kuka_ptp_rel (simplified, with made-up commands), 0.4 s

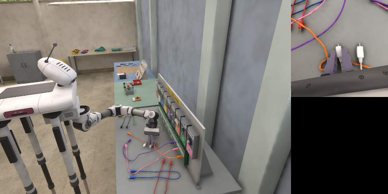R joints -44 79 84 98 59 79 68, 685 -182 19, -35 -62 -71, -87 49 -1, 13. Torso joints 565. Base. Camera 375 -1157 879, 26 87 -42, 95 -30 -4

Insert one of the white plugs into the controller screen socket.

PTP_REL {A1 0.02, A2 2.47, A3 -3.05, A4 -1.04, A5 -2.69, A6 2.64, A7 -0.89}
GRIP(0.0)
